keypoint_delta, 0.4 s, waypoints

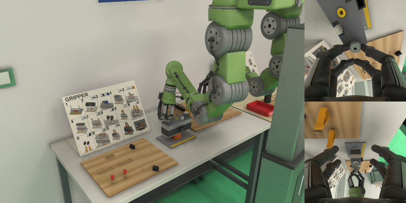R 300 572 1396, -36 89 -27, 60 0 -80, 72, tips 19 -44 146, 18 44 146, -18 44 146, -18 -44 146. L 48 618 1217, -20 98 -5, 24 -1 -97, 20, tips 19 17 146, 18 -18 146, -18 -6 142, -18 5 142. Base. Camera 762, -1 40 92, 100 2 0

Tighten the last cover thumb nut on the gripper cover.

R500500500497500503503500495t500500500m500500500r500500500 L498500492484499564535499525t500486494i500521491m500509496r500491496 B500500500
